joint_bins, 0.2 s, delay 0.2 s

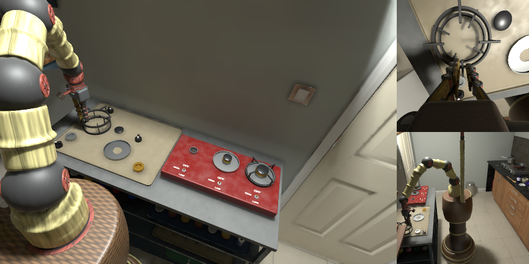R joints -32 27 34 80 0 38 48, 556 323 110, 1 1 -100, -28 -96 -1, 14. Torso joints 304. Base. Camera -166 -377 912, 72 11 -68, 28 -95 14

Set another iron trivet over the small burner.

128 128 128 128 128 128 128 0 128 128 128 128
